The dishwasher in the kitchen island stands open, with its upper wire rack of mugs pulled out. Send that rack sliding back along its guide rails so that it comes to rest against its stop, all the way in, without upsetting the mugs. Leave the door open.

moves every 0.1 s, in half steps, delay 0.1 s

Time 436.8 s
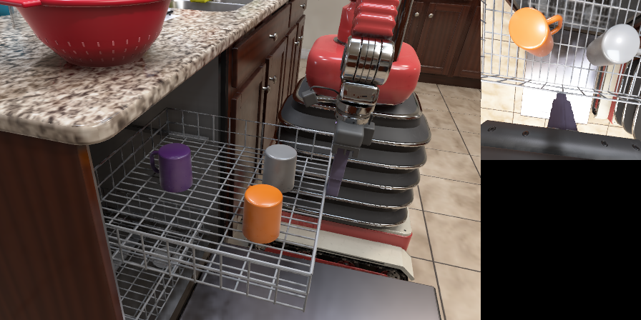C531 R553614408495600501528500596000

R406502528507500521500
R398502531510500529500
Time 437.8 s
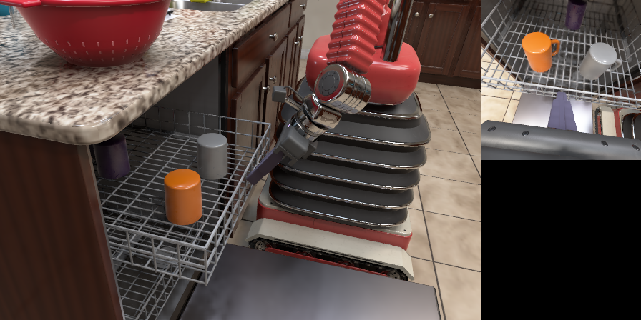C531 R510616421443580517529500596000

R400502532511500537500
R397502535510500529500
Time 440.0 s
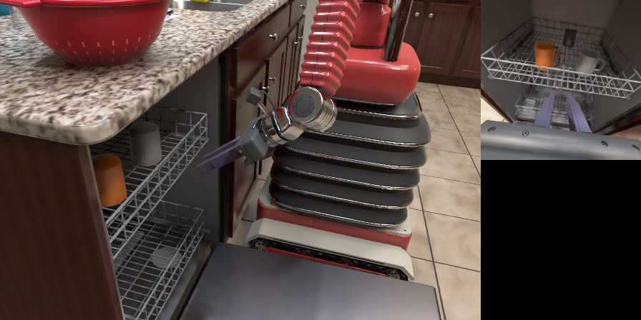C531 R487611428423560522528501596032

R580454476501500498540
R569458478500500500540
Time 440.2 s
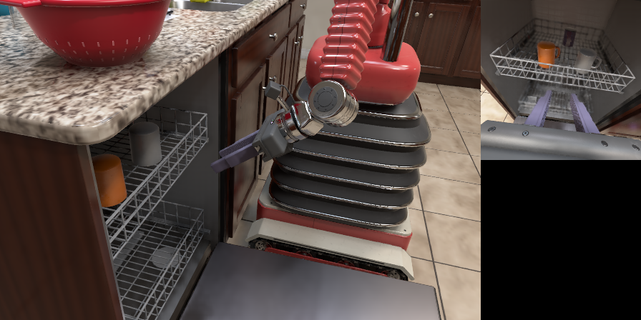C531 R495607425423560523529500596050

R557464483500500500540
R542470487500502500540
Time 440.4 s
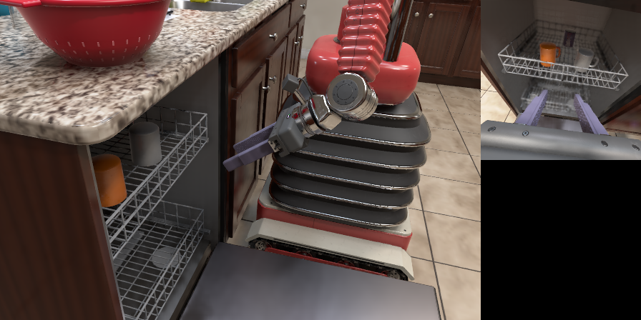C531 R502603423423560522528501596068

R528478492502502501540
R515488496500500500540
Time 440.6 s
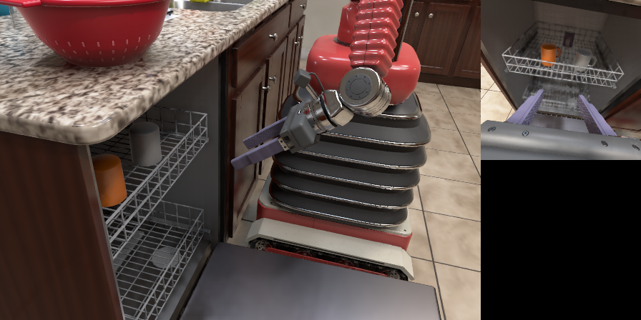C531 R506600422423560523529500596086

R505494498501500498538
hold
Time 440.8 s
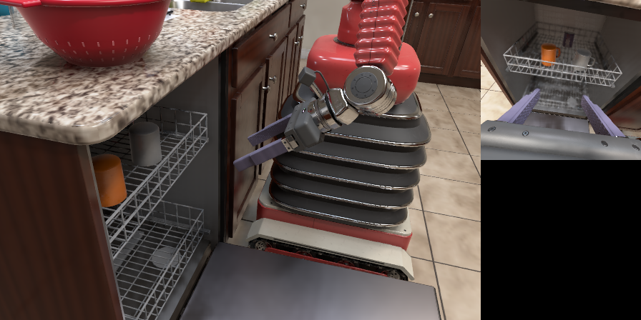C531 R508599422423560522528500596104

hold
hold
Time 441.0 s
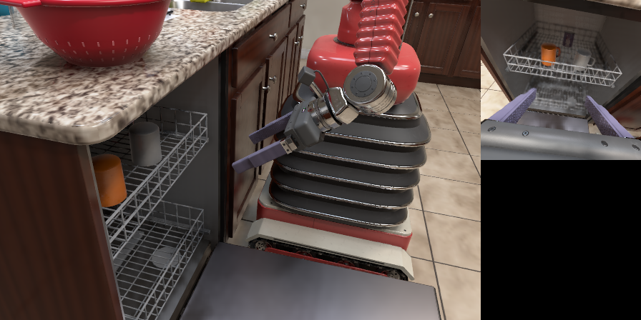C531 R508599421424560523529500596122

hold
R487508505500500500460
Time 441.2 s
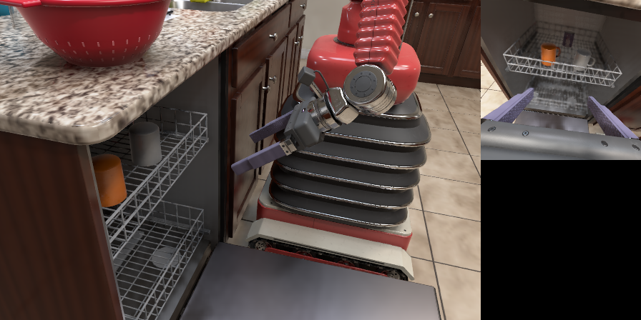C531 R508599421424560523529500596128

R471518510500500500460
R460526514500500500460
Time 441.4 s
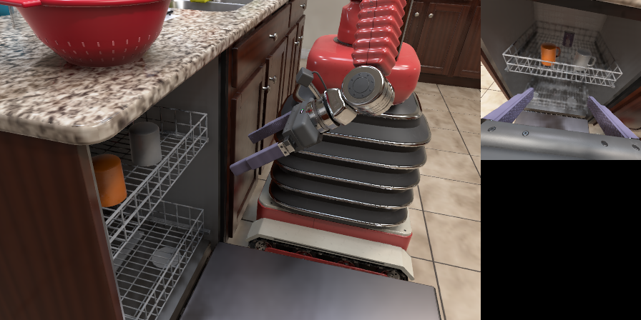C531 R505601422424560523529500596124

R459526511499500502460
R458526513499500502460
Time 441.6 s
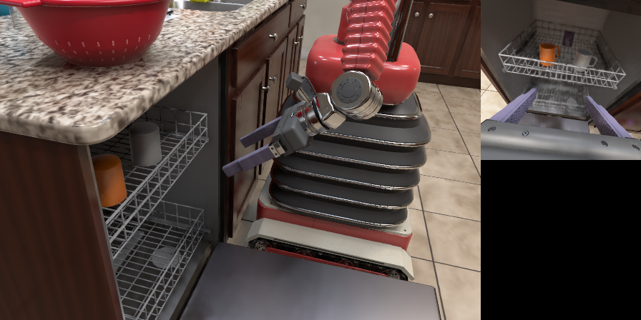C531 R502603423424560523529500596110

R457524515500500500460
R457524515500500500460
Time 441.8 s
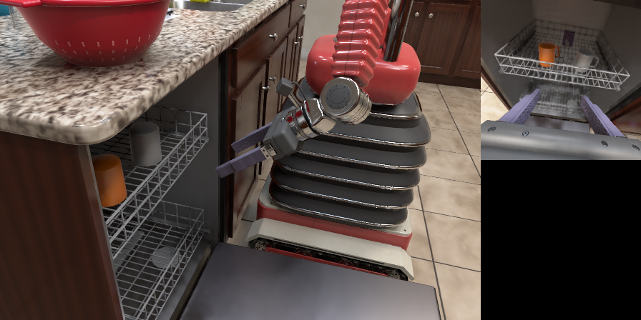C531 R497606425423560523529500596092

R456524512500498500460
R456522512500498500460
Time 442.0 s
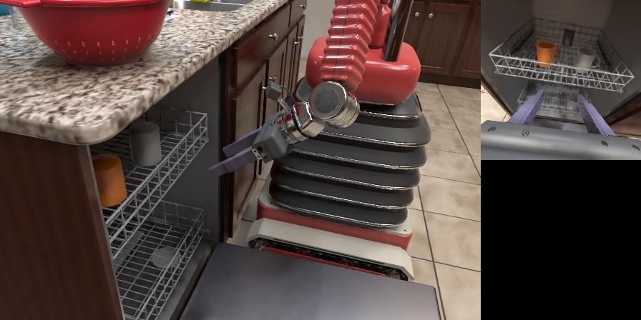C531 R493609426424560523529500596074

R455522514500500500460
R455520514500500500460
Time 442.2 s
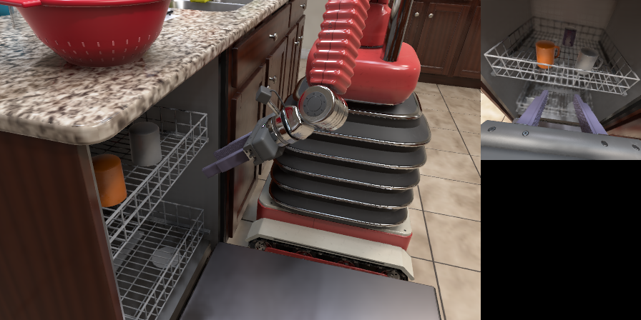C531 R488611427423560523529500596056

R453516515500500500460
R453514515500500500460
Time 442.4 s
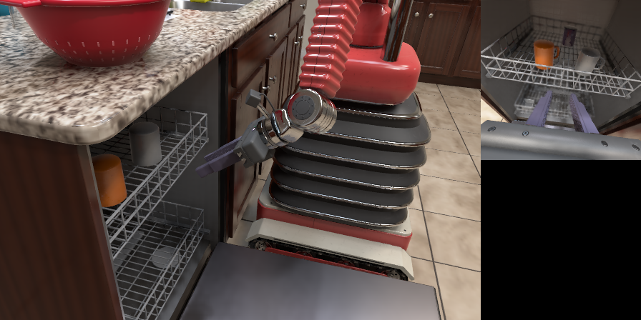C531 R482614429424560523529499596034

R455512514498500499466
R458508513
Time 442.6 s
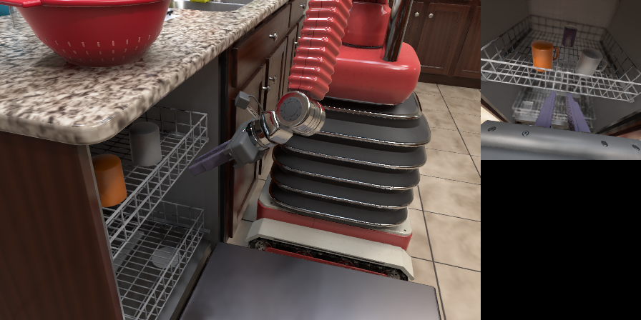C531 R478615430424560524529499596020

R461506512
R463504511
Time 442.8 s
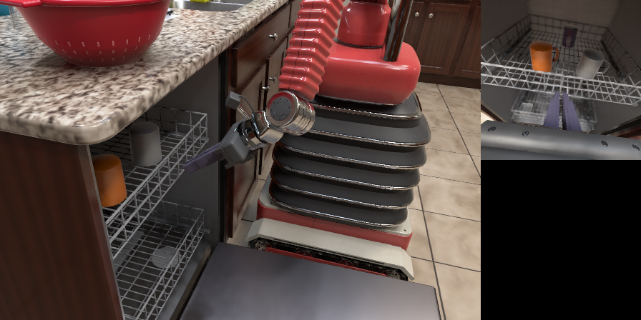C531 R474616432424561523529500596002

R466500510
R472498508
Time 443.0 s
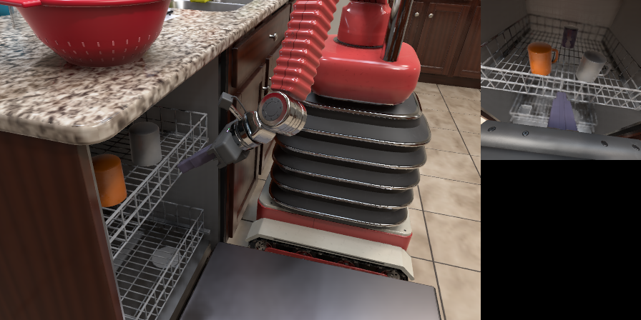C531 R470617433424561523529500596000

R475498506
R477498507
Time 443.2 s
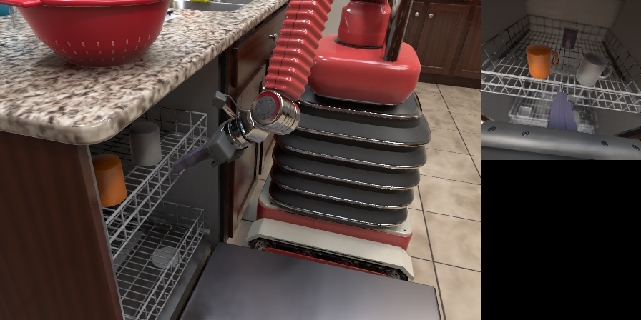C531 R467617434424561523529500596000

R479496507
R481498507
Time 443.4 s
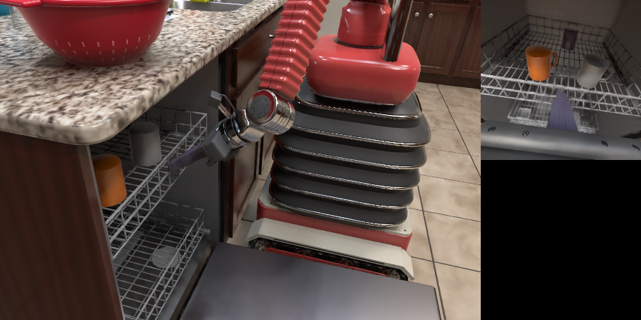C531 R466617434424561523529500596000

R476498508
R479498507
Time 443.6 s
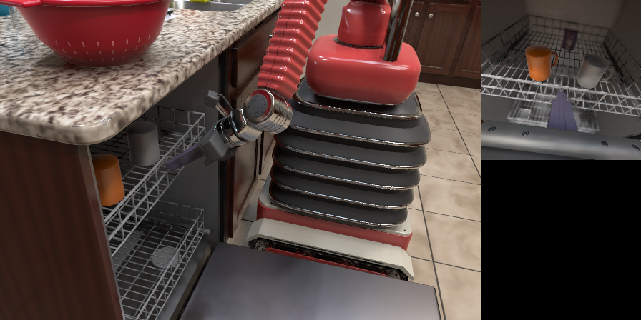C531 R464617434424561523529500596000

R479498507
R484498506
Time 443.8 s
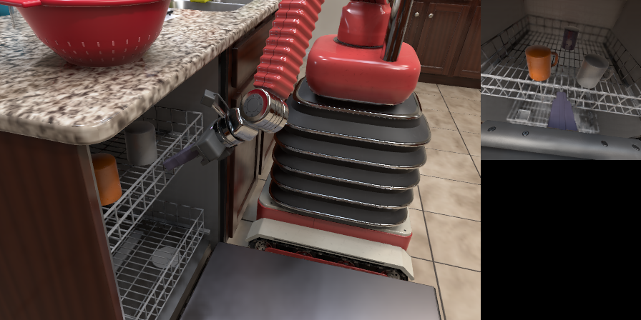C531 R462617435424561523529500596000

R487498505
hold
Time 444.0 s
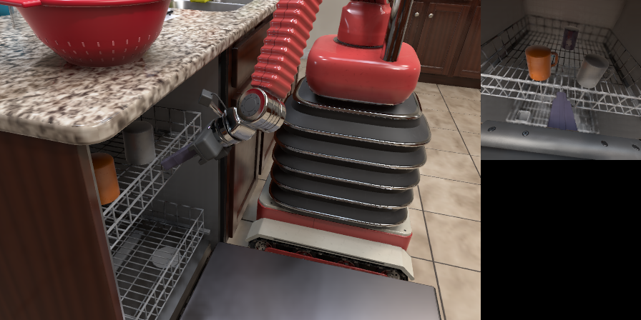C531 R461617435424561523529500596000

hold
R487498505
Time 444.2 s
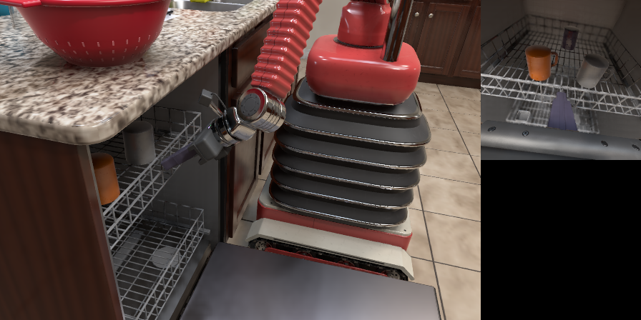C531 R461617435424561523529500596000

R481498507501500503500
hold
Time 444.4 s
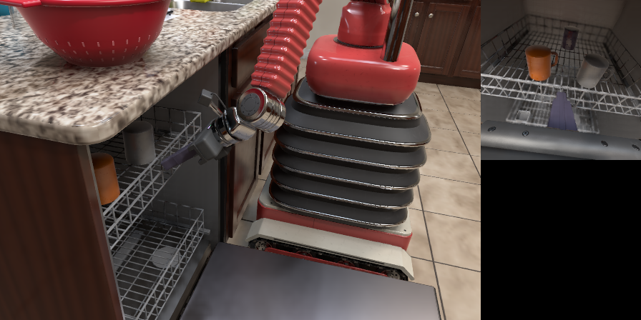C531 R461617435424561523529500596000

hold
R508494497499500502540
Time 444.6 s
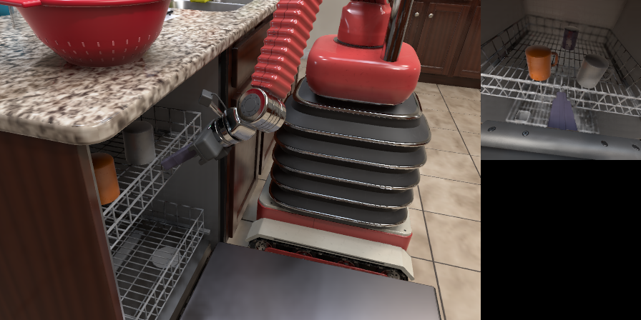C531 R461617435424561523529500596000

R537490489499500502540
R570484478502500501540
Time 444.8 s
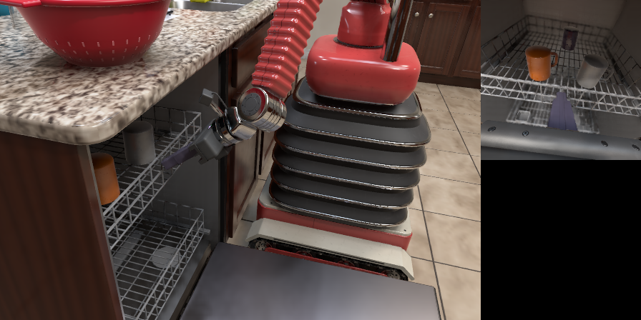C531 R462616435424561523529500596000

R588474474502500501540
R594464472500500500540
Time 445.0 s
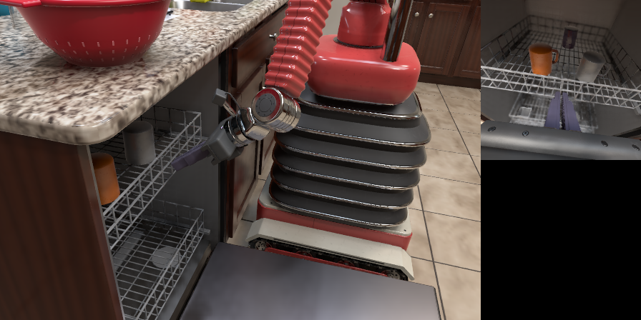C531 R470615432424560523529500596009

R591460473500500500540
R585456475500502500540
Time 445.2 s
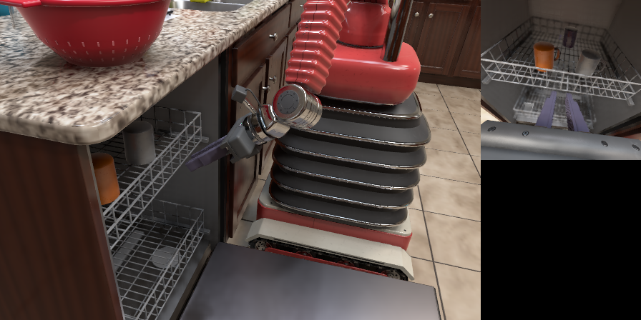C531 R480611430424560522528500596027

R581456475500502500540
R569458478500500500540
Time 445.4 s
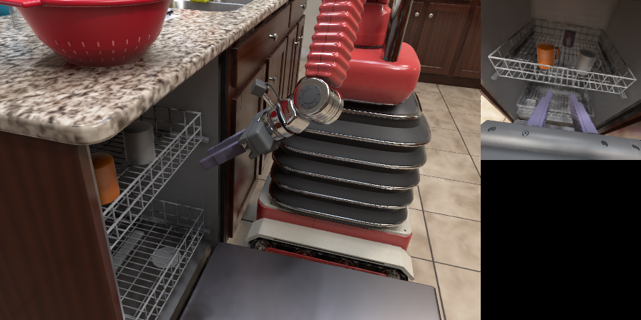C531 R489607427423560523529500596045

R557462483502500501540
R541470489502500501540
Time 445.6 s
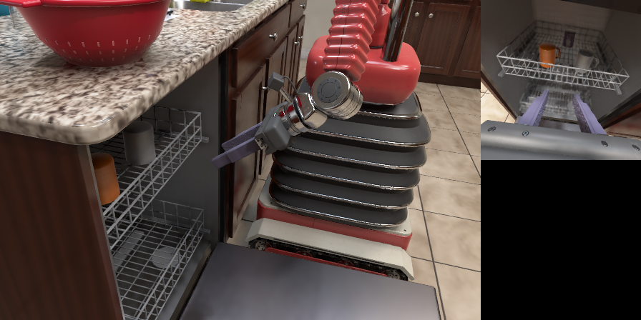C531 R497602425423560522528500596068

R528480492501500498540
R515488496501500498540
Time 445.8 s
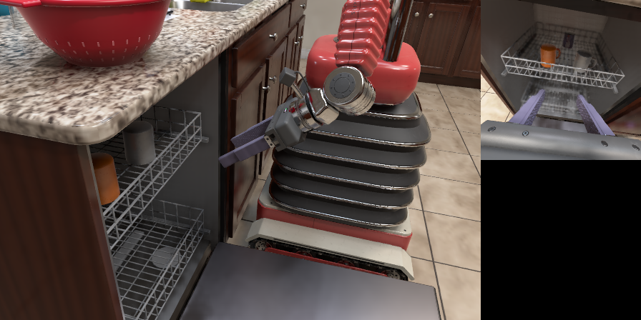C531 R500600424423560522528500596081

R505494498500502500540
R500498500500502500533
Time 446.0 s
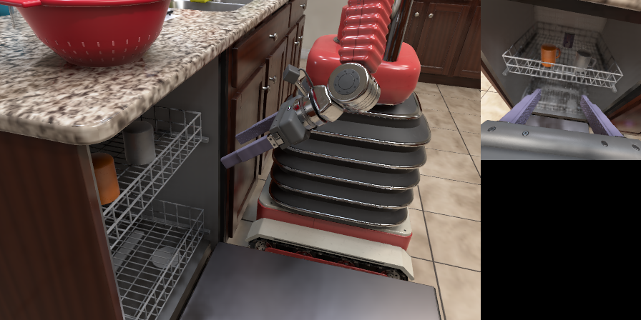C531 R501599424423560523528500596099

hold
hold
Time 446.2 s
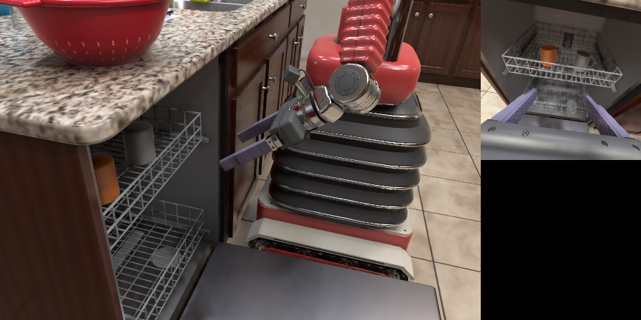C531 R501599423424560523529500596122

hold
hold
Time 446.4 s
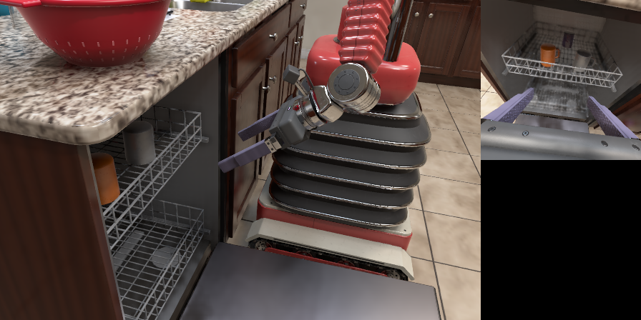C531 R501599423424560523529500596128

hold
hold
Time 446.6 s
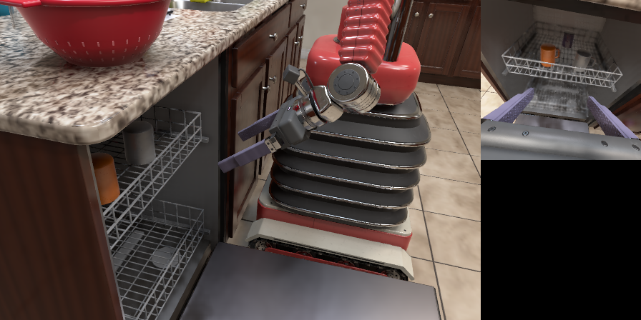C531 R501599423424560523529500596128

hold
hold
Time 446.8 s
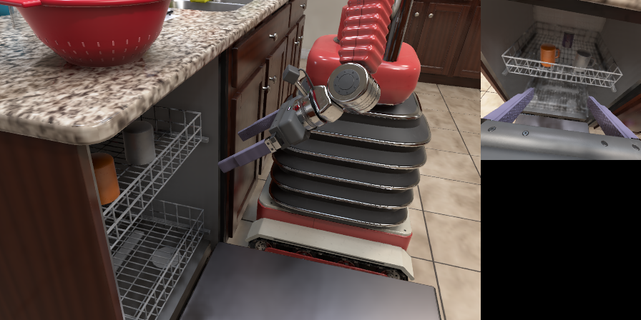C531 R501599423424560523529500596128

hold
hold
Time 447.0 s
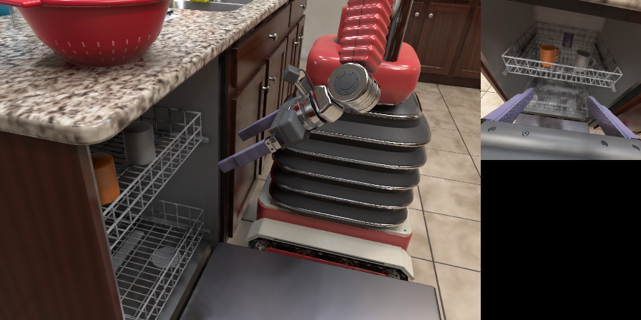C531 R501599423424560523529500596128

hold
hold
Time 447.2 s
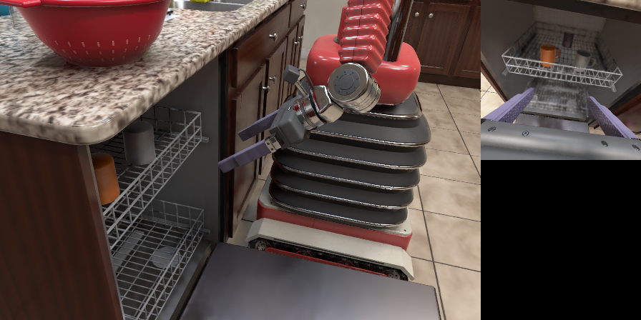C531 R501599423424560523529500596128

hold
hold
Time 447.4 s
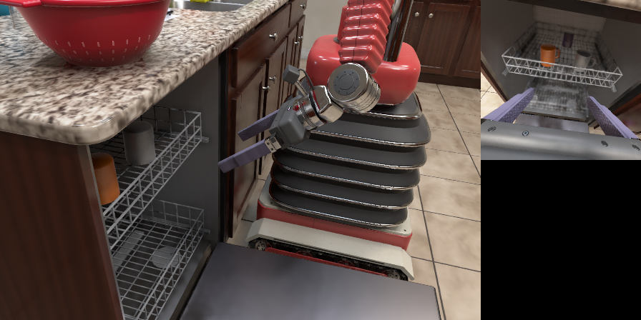C531 R501599423424560523529500596128

hold
hold
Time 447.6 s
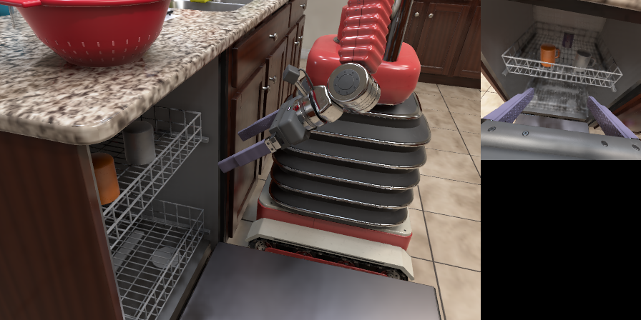C531 R501599423424560523529500596128

done
